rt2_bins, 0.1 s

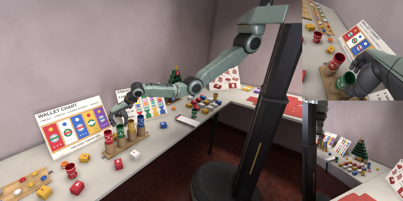R 664 540 184, 0 0 -100, 94 33 0, 50, tips 19 22 149, 31 91 150, 8 91 150, -13 49 79. Base. Camera 58 1152 727, 47 -78 -42, -86 -51 -2

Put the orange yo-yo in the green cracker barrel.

0 129 124 134 128 128 128 144 128 128 128 128 128 128 128 128 128 128 128 128 128 128 128
